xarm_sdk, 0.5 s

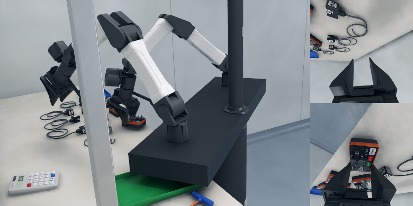R 400 24 29, 33 -2 -94, 6 100 1, 54. L 614 199 155, 72 -9 -69, 11 99 -1, 45. Camera -363 1256 588, 43 -84 -32, -90 -43 -7
right.set_servo_cartesian([400.0, 24.1, 28.6, 179.7, 19.5, 176.3])
right.set_gripper_position(617)
left.set_servo_cartesian([614.3, 198.9, 154.6, -179.0, 46.3, 174.3])
left.set_gripper_position(510)

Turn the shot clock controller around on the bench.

right.set_servo_cartesian([399.6, 16.7, 28.6, 180.1, 19.8, 156.7])
right.set_gripper_position(503)
left.set_servo_cartesian([619.9, 162.1, 138.9, -179.0, 47.4, 170.7])
